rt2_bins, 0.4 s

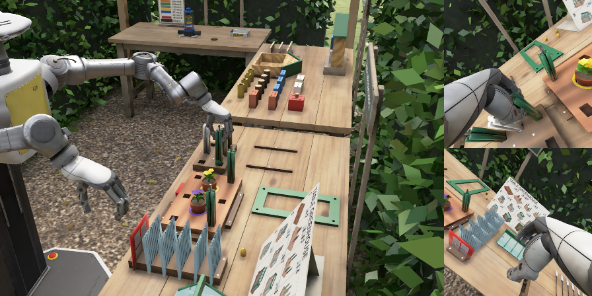R 563 -441 301, 0 0 -100, 100 1 0, 68, tips 12 9 134, 25 93 136, 6 93 136, -11 93 132. L 730 252 148, 0 -1 -100, -99 12 0, 19, tips 16 -32 134, 25 -67 136, 7 -68 136, -11 -62 131. Base. Camera 976 -1226 926, -14 86 -48, 99 15 -1

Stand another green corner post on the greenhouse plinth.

0 128 128 128 128 128 128 87 128 128 128 128 128 128 128 128 128 128 128 128 102 91 145 129 127 128 245 128 128 128 128 128 128 128 128 128 128 128 128 128 128 128
